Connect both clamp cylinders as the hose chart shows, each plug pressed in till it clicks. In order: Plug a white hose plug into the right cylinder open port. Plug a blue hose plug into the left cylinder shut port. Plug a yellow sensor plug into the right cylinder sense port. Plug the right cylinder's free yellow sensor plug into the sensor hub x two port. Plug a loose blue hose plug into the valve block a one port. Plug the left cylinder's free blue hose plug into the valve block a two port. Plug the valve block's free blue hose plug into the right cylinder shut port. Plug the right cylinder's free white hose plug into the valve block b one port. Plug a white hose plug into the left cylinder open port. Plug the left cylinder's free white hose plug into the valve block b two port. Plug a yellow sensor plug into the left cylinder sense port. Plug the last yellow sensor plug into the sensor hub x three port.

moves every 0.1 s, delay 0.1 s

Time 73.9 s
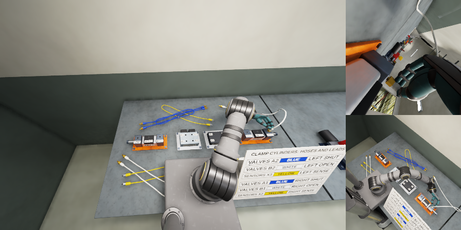C555 R646653331542513410590499543005t503527604i519544604m507545607e567593315

R500502499t509496500i501512500m500510498
R500498499t505493500i501512500m499512498
R500496500t503492500i500510500m499511499
R500495501t501495500i500504500m499506500
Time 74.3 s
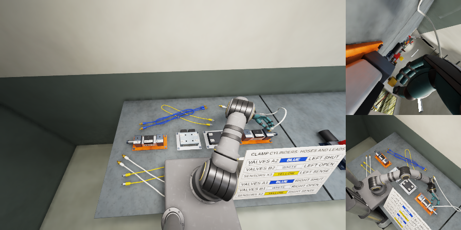C554 R645652336543514411590500543013t511526604i520552605m506551605e565590320

R500496501t500498500m499502500
Rm500499500
hold
Rt500501500
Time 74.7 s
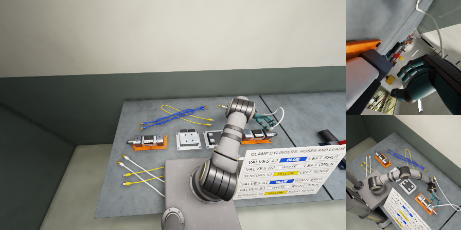C554 R645650336542514411590500543025t513520604i520558605m505558605e565590320

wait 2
R500496499i500499500
R501493498t501510498i499496500m500496499
R501491498t500502500i500499500m500499500
R502493498t500506499i499498500m500498500
